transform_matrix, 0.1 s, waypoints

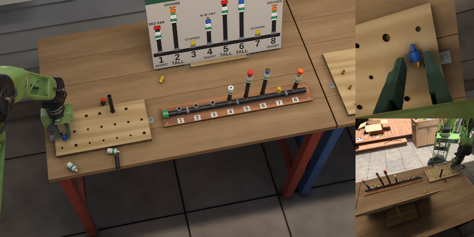R 797 110 34, -19 -11 -98, -51 86 0, 28. Base. Camera 92 -615 1736, 47 18 -87, 33 -94 -1
matrix: -0.840 -0.508 -0.190 0.797 -0.496 0.861 -0.110 0.110 0.220 0.002 -0.976 0.034; gripper: 0.028
base: 0.000 0.000 0.000

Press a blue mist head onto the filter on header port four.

matrix: -0.843 -0.500 -0.196 0.797 -0.488 0.866 -0.110 0.110 0.224 0.003 -0.974 0.017
